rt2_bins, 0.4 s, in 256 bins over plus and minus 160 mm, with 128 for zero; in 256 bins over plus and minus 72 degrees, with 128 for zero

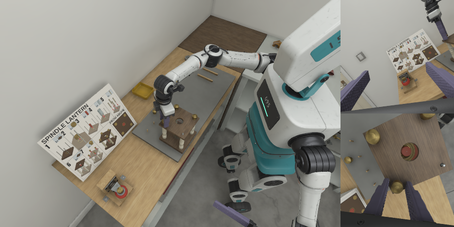R 570 -28 200, 0 0 -100, -40 92 0, 38. L 418 418 315, 83 -55 -7, -53 -75 -40, 128. Base. Camera 553 500 1012, -1 -58 -82, -100 0 2

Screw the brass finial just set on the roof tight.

0 128 128 128 128 128 134 228 128 128 128 128 128 128 0 128 128 128
